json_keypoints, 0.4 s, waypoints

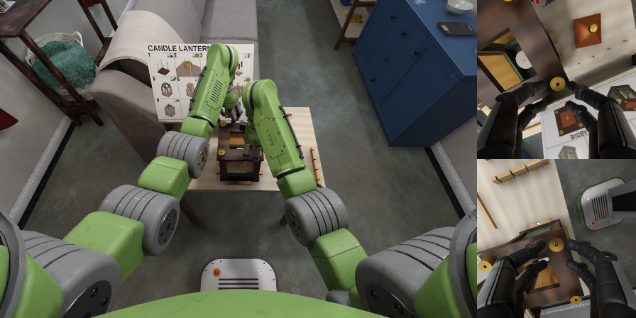R 502 -58 1017, 0 0 -100, -95 31 0, 31, tips 19 -24 147, 18 23 147, -18 23 147, -18 -23 147. L 647 45 1018, -1 0 -100, 49 87 0, 31, tips 18 24 147, 18 -23 147, -18 -23 146, -18 23 147. Base. Camera 102 0 1650, 50 0 -87, 0 -100 0
{"right": {"points": [502.2, -57.1, 1137.1, 526.2, -65.3, 1017.1, 477.8, -49.8, 1017.1], "thumb": [18.8, -23.5, 146.8], "index": [18.4, 23.4, 146.5], "middle": [-18.4, 23.4, 146.7], "ring": [-18.4, -23.4, 146.6]}, "left": {"points": [647.6, 44.7, 1138.5, 659.4, 67.4, 1018.5, 634.4, 23.1, 1018.5], "thumb": [18.5, 23.6, 146.7], "index": [18.4, -23.2, 146.5], "middle": [-18.4, -23.5, 146.4], "ring": [-18.4, 23.0, 146.7]}, "base": [0.0, 0.0, 0.000]}

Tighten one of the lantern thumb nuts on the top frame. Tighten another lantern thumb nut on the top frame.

{"right": {"points": [485.7, -60.3, 1136.8, 505.8, -44.6, 1016.8, 465.7, -76.3, 1016.8], "thumb": [18.8, -23.2, 146.9], "index": [18.4, 23.0, 146.5], "middle": [-18.4, 22.9, 146.8], "ring": [-18.4, -22.8, 146.7]}, "left": {"points": [647.8, 62.0, 1138.8, 635.1, 84.5, 1018.8, 658.4, 39.2, 1018.7], "thumb": [18.5, 23.0, 146.5], "index": [18.4, -23.1, 146.6], "middle": [-18.4, -23.2, 146.5], "ring": [-18.4, 22.5, 146.6]}, "base": [-0.1, 0.0, 0.000]}
